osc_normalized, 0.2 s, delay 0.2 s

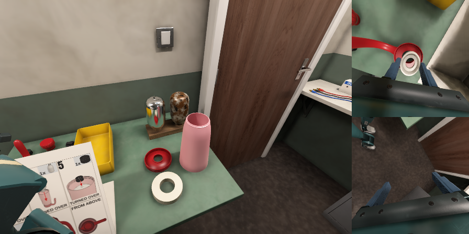R 415 -384 352, 28 23 -93, 87 34 35, 110. L 139 683 92, 11 -7 -99, -56 -83 0, 50. Base. Head 24 36. Camera 109 35 563, 74 33 -59, 40 -91 0

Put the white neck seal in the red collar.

[0.000, 0.000, 0.000, 0.000, 0.000, 0.000, -1.00, 0.006, 0.000, -0.086, 0.000, 0.000, 0.000, 0.12, 0.000, 0.000, 0.000, 0.000, 0.000]
